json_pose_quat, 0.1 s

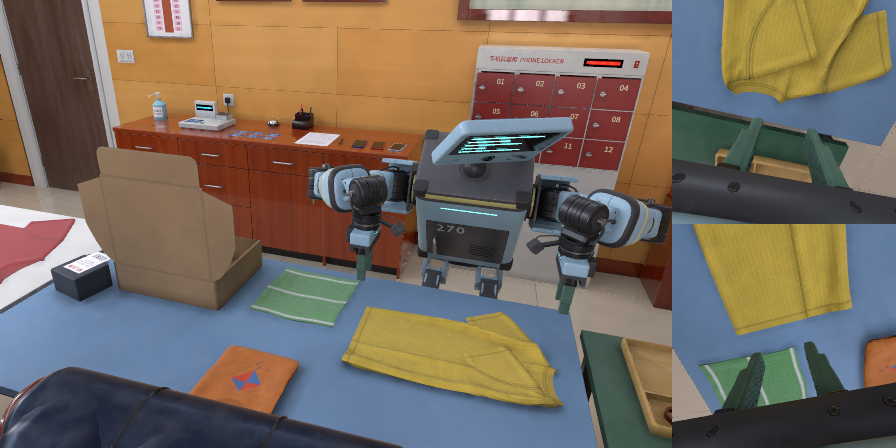R 605 -219 947, 1 0 -100, 100 -1 1, 46. L 601 235 951, 2 0 -100, -100 0 -2, 48. Base. Camera 1609 32 1536, -87 -28 -41, -31 95 1
{"right": {"position": [0.605, -0.219, 0.947], "rotation": [0.004, 0.710, 0.704, 0.002], "gripper": 0.046}, "left": {"position": [0.601, 0.235, 0.951], "rotation": [0.006, -0.708, 0.706, -0.007], "gripper": 0.048}, "base": [0.000, 0.000, 0.000]}

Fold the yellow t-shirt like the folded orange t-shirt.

{"right": {"position": [0.573, -0.220, 0.960], "rotation": [0.002, 0.710, 0.705, 0.001]}, "left": {"position": [0.567, 0.234, 0.964], "rotation": [0.002, -0.708, 0.706, -0.008], "gripper": 0.050}}
